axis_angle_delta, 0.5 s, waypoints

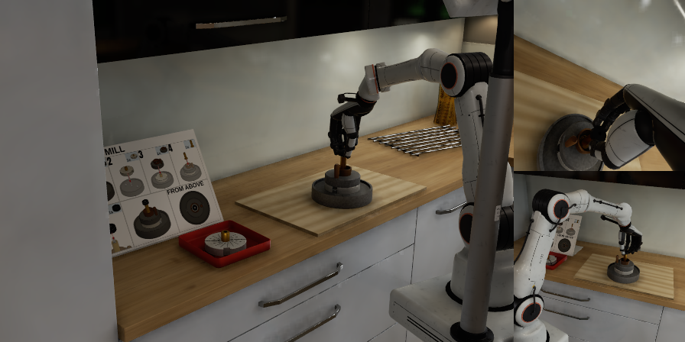R 739 -60 177, -1 1 -100, 100 -6 -1, 26, tips 19 45 175, 30 91 177, 6 93 177, -18 89 173, -39 92 155. Base. Camera -900 1116 783, 84 -44 -32, -46 -89 0

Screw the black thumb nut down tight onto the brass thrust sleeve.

position: 0.2 0.0 0.1; rotation: -0.03 0.00 -1.00 23.6; gripper: 1.0; thumb: 0.7 2.9 -1.0; index: -0.1 -1.6 -0.4; middle: 0.0 -1.1 -0.4; ring: 0.0 0.0 0.0; little: 0.0 0.0 0.0
base: 0.0 0.0 0.0
